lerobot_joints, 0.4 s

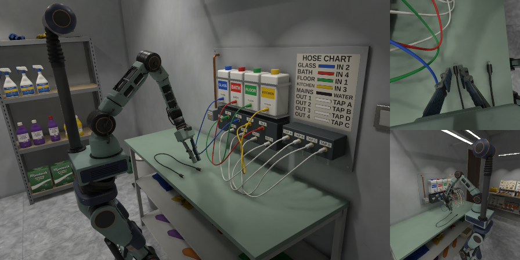R joints -1 42 15 114 115 -44 -37, 492 -29 72, 13 -47 -87, -96 -26 0, 23. Torso joints 399. Base. Camera -203 -1215 700, 48 82 -32, 85 -53 -6
{"j1.pos": -1.5, "j2.pos": 42.4, "j3.pos": 14.6, "j4.pos": 114.5, "j5.pos": 114.9, "j6.pos": -44.0, "j7.pos": -36.6, "grip.pos": 16, "t1.pos": 399.2, "forward.pos": 0.0, "left.pos": 0.0, "turn_left.pos": 0.0}

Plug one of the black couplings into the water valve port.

{"j1.pos": -1.6, "j2.pos": 46.0, "j3.pos": 13.7, "j4.pos": 111.7, "j5.pos": 115.2, "j6.pos": -44.1, "j7.pos": -34.3, "grip.pos": 16, "t1.pos": 399.2, "forward.pos": -0.1, "left.pos": 0.0, "turn_left.pos": 0.0}
